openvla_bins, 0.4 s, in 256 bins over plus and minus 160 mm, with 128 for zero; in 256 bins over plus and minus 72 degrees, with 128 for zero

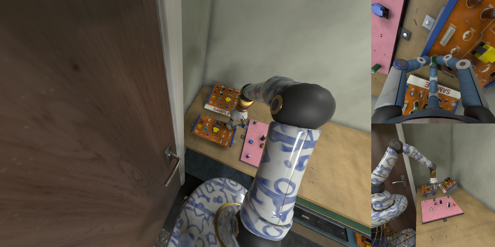R 278 13 766, 0 60 80, -90 -36 26, 15, tips 0 -15 144, 13 8 145, -13 9 145. Base. Camera 677, 0 -59 -81

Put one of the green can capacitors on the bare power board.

131 114 111 128 128 128 25 128 128 128 128 128 128 128 128 128 128 128 128
